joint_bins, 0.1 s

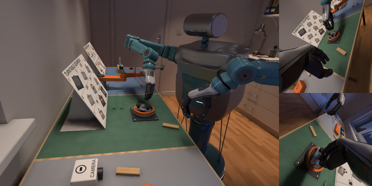R joints 124 38 -102 125 70 -53 33, 500 -53 98, 16 -10 -98, 50 86 0, 17, tips 15 31 124, 23 64 125, 7 63 125. L joints 138 71 -112 116 113 -56 -20, 502 250 133, 0 0 -100, -50 87 0, 29, tips 15 -25 124, 24 -69 125, 6 -68 125. Torso joints 131. Base. Camera 996 563 440, -54 -75 -38, -82 57 5

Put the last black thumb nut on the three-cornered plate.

125 128 127 128 123 129 129 5 128 128 128 128 128 128 128 128 128 128 128 128 128 128 128 128 76 128 128 128 128 128 128 128 128 128 128 128 128 128
